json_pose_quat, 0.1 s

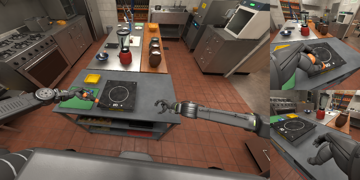R 417 -120 173, -13 51 -85, 97 25 1, 44, tips 12 11 104, 20 67 105, 5 68 105, -8 34 55, -18 33 50. L 417 318 252, -1 -70 -71, -100 1 1, 24, tips 12 -19 104, 19 -53 105, 5 -58 104, -9 -36 47, -18 -35 43. Base. Head 6 52. Camera 126 1 724, 62 7 -78, 10 -99 0
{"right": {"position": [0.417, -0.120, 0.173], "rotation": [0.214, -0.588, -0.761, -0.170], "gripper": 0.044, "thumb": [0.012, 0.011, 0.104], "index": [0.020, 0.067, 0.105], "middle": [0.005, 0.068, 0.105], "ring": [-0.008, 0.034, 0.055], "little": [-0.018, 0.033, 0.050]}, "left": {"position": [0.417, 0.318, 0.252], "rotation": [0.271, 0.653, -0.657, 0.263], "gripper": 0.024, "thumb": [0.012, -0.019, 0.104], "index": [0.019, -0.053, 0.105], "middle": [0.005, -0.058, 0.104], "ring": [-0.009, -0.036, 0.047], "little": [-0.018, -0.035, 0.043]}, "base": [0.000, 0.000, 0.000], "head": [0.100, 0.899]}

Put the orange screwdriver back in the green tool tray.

{"right": {"position": [0.418, -0.118, 0.173], "rotation": [0.213, -0.588, -0.762, -0.169], "index": [0.020, 0.068, 0.105], "middle": [0.005, 0.067, 0.105]}, "left": {"position": [0.417, 0.321, 0.252], "rotation": [0.274, 0.652, -0.656, 0.266], "gripper": 0.008, "thumb": [0.013, -0.038, 0.099], "index": [0.018, -0.049, 0.104], "middle": [0.005, -0.045, 0.100], "ring": [-0.009, -0.035, 0.047]}, "base": [0.008, 0.028, 0.000]}
